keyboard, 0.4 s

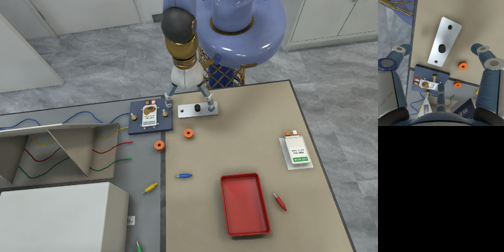R -56 535 403, 0 100 -1, -11 -1 -99, 127, tips 0 -70 147, 62 36 147, -63 36 147. Base. Camera 620, -10 87 49, 99 12 0

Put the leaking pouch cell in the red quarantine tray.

> a103 r6 s20 q44 x27 thumb 0 8 0 index -13 -7 0 middle 13 -7 0
